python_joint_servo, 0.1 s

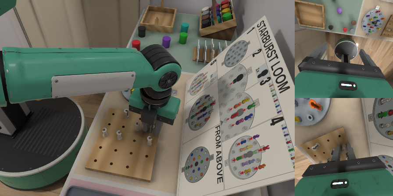R joints 91 31 -106 72 -84 75 -42, 716 -230 831, 0 1 -100, 99 -16 0, 22. L joints 110 37 -87 101 -71 102 -114, 551 155 1119, 0 0 -100, 0 -100 0, 110. Torso joints 576. Camera 756 -556 1302, -12 67 -73, 98 22 4
right.servo_j([1.587, 0.550, -1.857, 1.250, -1.466, 1.305, -0.726])
right.gripper.move(0.022)
left.servo_j([1.918, 0.651, -1.517, 1.758, -1.247, 1.773, -1.994])
left.gripper.move(0.110)
torso.move(0.576)

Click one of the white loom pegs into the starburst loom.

right.gripper.move(0.000)
